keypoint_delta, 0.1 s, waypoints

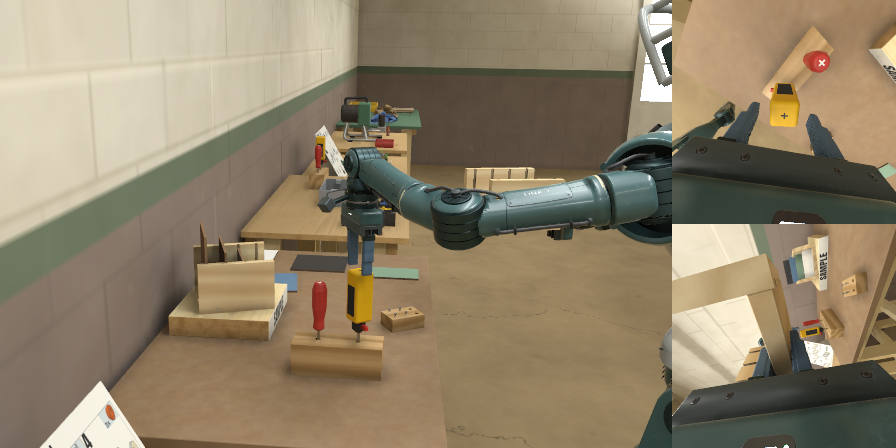R 475 415 1669, -99 0 -17, 0 100 -1, 18. L 55 439 1352, -1 100 -2, -34 1 94, 66. Base. Camera 680, 0 25 97, 100 -1 0

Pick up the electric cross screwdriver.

R500498499499517501499481502 L500550501488500493512500503 B500500500
